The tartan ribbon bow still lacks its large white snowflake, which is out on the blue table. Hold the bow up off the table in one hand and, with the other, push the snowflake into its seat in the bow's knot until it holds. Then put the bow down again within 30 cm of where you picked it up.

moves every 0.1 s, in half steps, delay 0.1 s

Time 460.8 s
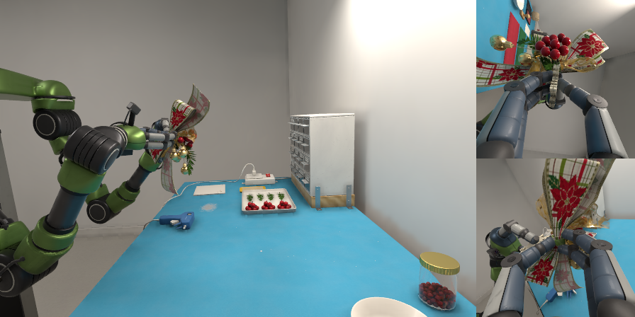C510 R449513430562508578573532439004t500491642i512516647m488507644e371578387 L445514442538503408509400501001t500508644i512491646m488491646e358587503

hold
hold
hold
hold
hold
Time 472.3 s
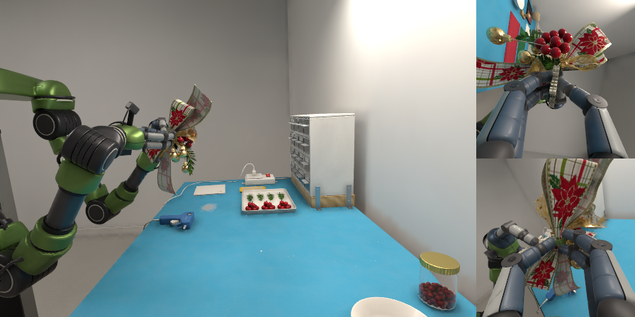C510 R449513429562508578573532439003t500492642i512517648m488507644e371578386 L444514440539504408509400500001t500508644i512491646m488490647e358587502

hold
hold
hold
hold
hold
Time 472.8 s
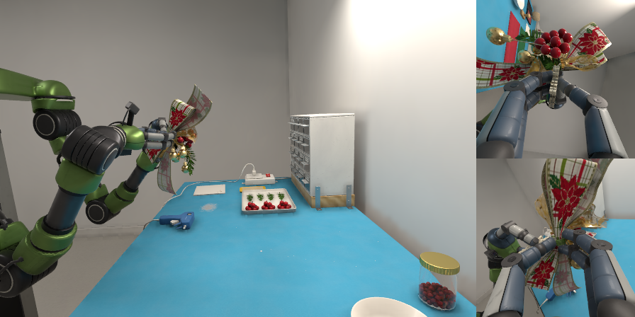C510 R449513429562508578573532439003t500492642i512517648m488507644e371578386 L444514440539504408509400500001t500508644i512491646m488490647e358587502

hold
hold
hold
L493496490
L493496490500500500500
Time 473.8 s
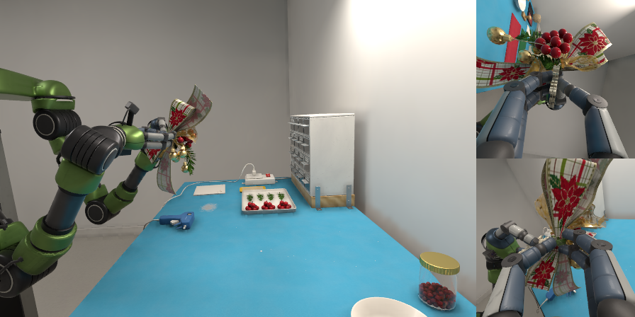C510 R449513428562508578573532440002t500493641i512517648m488507644e371578386 L443513440541505409510400499000t500508644i512491646m488490647e357588502

hold
hold
hold
hold
L494496489
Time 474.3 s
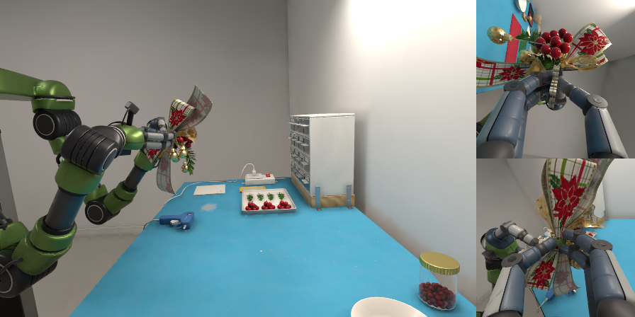C510 R449513428561508579573532440002t500493641i512517648m488508644e371578386 L443513439541505409510401499000t500508644i512491646m488490647e357588502

hold
hold
hold
hold
hold
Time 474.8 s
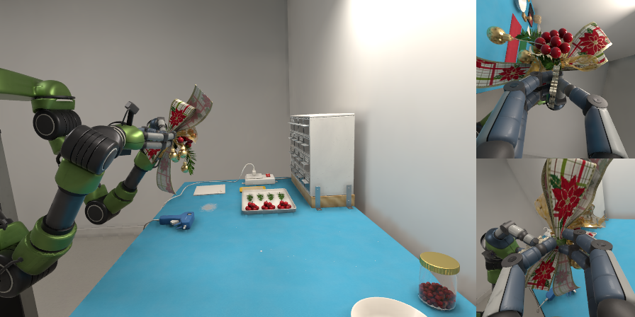C510 R449513428561508579573532440002t500493641i512517648m488508644e371578386 L443513439541505409510401499000t500508644i512491646m488490647e357588502

hold
hold
hold
hold
hold
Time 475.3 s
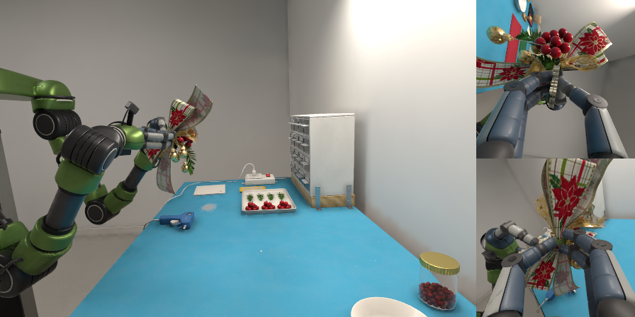C510 R449513428561508579573532440002t500493641i512517648m488508644e371578386 L443513439541505409510401499000t500508644i512491646m488490647e357588502

hold
hold
hold
hold
hold
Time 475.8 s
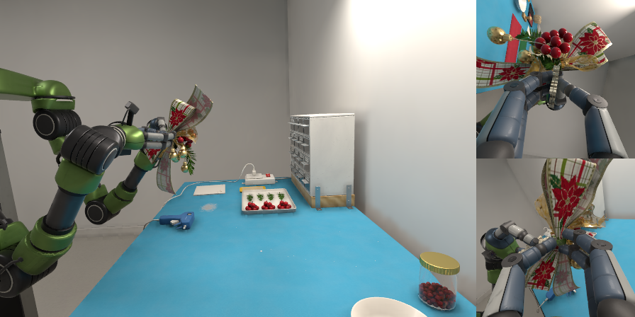C510 R449513428561508579573532440002t500493641i512517648m488508644e371578386 L443513439541505409510401499000t500508644i512491646m488490647e357588502

hold
hold
hold
hold
hold
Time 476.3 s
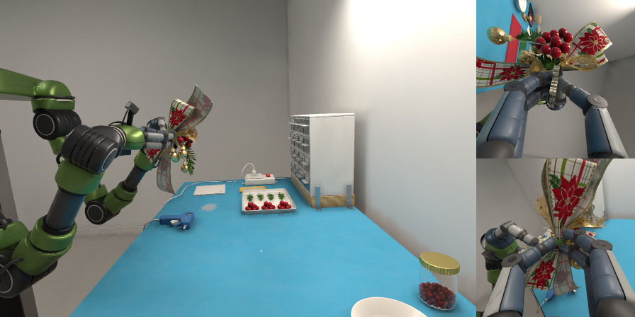C510 R449513428561508579573532440002t500493641i512517648m488508644e371578386 L443513439541505409510401499000t500508644i512491646m488490647e357588502

hold
hold
hold
hold
hold
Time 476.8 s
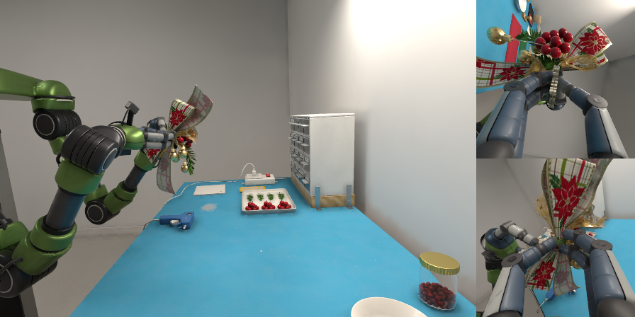C510 R449513428561508579573532440002t500493641i512517648m488508644e371578386 L443513439541505409510401499000t500508644i512491646m488490647e357588502

hold
hold
hold
hold
hold
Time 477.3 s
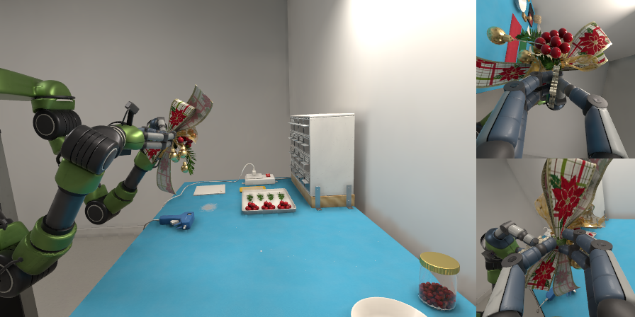C510 R449513428561508579573532440002t500493641i512517648m488508644e371578386 L443513439541505409510401499000t500508644i512491646m488490647e357588502

hold
hold
hold
hold
hold
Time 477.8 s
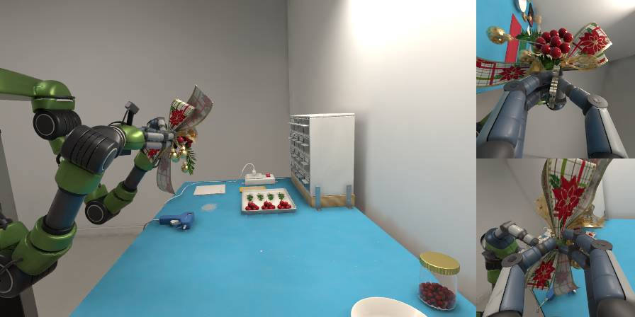C510 R449513428561508579573532440002t500493641i512517648m488508644e371578386 L443513439541505409510401499000t500508644i512491646m488490647e357588502

hold
hold
hold
hold
hold
